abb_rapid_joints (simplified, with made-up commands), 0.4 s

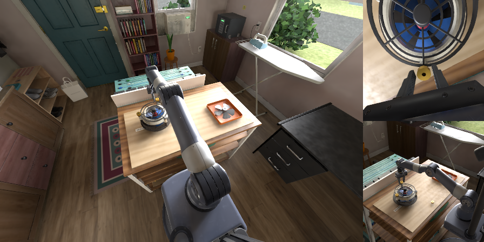R joints -3 76 20 0 85 -163, 736 33 164, -1 0 -100, 25 97 0, 39. Torso joints 578. Base. Head -22 52. Camera 12 126 796, 57 -23 -79, -37 -93 0
MoveAbsJ [-2.7,75.7,20.0,0.1,84.6,-163.1], v10, fine, tool0;
g_MoveTo 39.2;
Set_torso [577.8];
Set_base [0.0,0.0,0.0];
Set_head [-21.9,52.0];

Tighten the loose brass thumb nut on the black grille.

MoveAbsJ [-2.5,75.7,20.0,0.5,84.4,-165.4], v10, fine, tool0;
g_MoveTo 31.2;
Set_head [-21.8,51.8];
